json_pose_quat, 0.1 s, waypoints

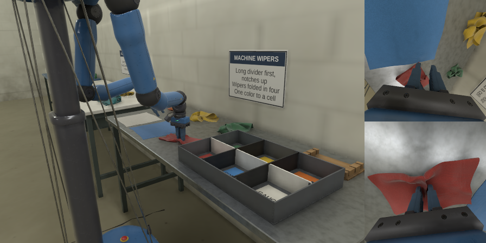R 427 35 14, 0 0 -100, -40 92 0, 16. L 409 228 122, 45 -21 -87, 87 -12 48, 24. Base. Camera -264 -1117 512, 50 82 -29, 85 -53 -5
{"right": {"position": [0.427, 0.035, 0.014], "rotation": [0.003, -0.202, 0.979, 0.001], "gripper": 0.016}, "left": {"position": [0.409, 0.228, 0.122], "rotation": [0.231, 0.741, 0.620, 0.110], "gripper": 0.024}, "base": [0.000, 0.000, 0.000]}

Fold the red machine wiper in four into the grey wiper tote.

{"right": {"position": [0.427, 0.035, 0.010], "rotation": [-0.002, -0.204, 0.979, 0.003], "gripper": 0.009}, "left": {"position": [0.410, 0.227, 0.121]}}
